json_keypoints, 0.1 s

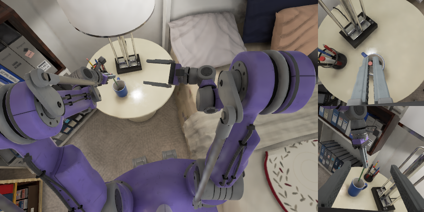R 399 -51 381, 44 87 -21, 86 -34 37, 80. L 512 126 236, 49 -33 -81, -64 -76 -7, 7. Camera 13 -12 975, 35 -8 -93, -22 -98 0
{"right": {"points": [345.8, -156.1, 405.7, 355.4, -34.0, 362.1, 441.7, -68.5, 399.1]}, "left": {"points": [453.5, 165.8, 333.2, 503.3, 115.8, 235.2, 520.4, 136.1, 237.1]}}

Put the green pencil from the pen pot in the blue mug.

{"right": {"points": [346.1, -156.2, 405.6, 355.6, -34.1, 362.0, 441.9, -68.5, 399.0]}, "left": {"points": [479.2, 143.0, 303.3, 520.4, 105.1, 196.7, 533.5, 120.1, 198.3]}}
